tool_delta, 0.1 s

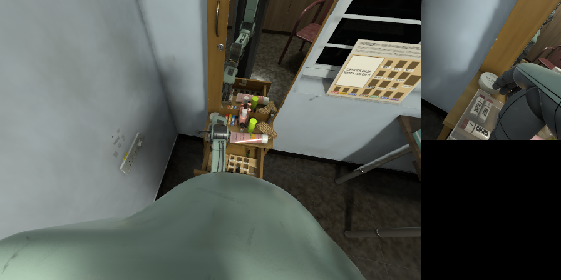R 21 819 550, -11 98 14, 20 -12 97, 115, tips 19 -18 145, 27 130 146, 5 131 147, -16 131 143. Base. Camera 1005, 0 86 51, 100 0 0

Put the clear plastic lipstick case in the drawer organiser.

R504504522503499504500t500500500i500500500m500500500 B500500500
